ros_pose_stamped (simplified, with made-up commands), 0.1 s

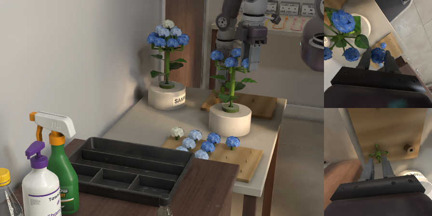R 441 -283 806, -1 0 -100, 0 100 0, 26. L 293 102 985, 1 1 -100, -61 79 0, 38. Base. Camera 88 1640 1446, 28 -89 -37, -95 -30 2
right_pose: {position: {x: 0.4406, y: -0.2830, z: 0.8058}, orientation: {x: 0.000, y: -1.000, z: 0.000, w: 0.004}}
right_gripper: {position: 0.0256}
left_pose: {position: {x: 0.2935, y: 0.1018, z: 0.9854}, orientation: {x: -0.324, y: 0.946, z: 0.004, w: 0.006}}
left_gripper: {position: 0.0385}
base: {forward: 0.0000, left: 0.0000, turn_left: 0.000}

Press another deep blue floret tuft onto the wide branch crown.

right_pose: {position: {x: 0.4409, y: -0.2829, z: 0.8057}, orientation: {x: 0.000, y: -1.000, z: 0.000, w: 0.004}}
left_pose: {position: {x: 0.3057, y: 0.0617, z: 1.0088}, orientation: {x: -0.332, y: 0.943, z: -0.001, w: 0.000}}
left_gripper: {position: 0.0283}
base: {forward: -0.0002, left: 0.0000, turn_left: 0.000}
